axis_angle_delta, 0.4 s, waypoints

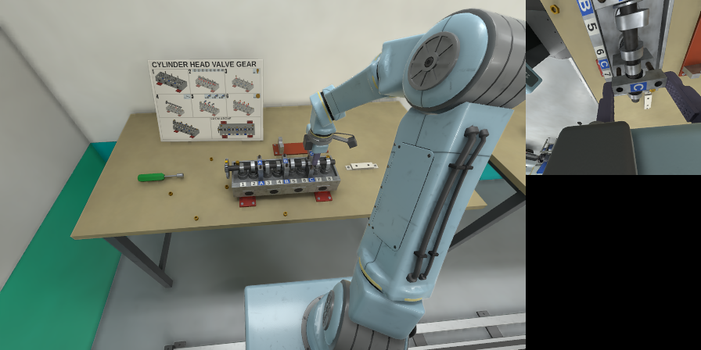R 498 -25 157, -1 -1 -100, 100 0 -1, 62. Base. Camera 17 178 673, 64 -5 -76, -8 -100 0

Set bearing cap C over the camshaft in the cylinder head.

position: 0.0 0.0 -1.0; rotation: -0.25 -0.29 0.92 0.3; gripper: 5.3
base: 0.0 0.0 0.0
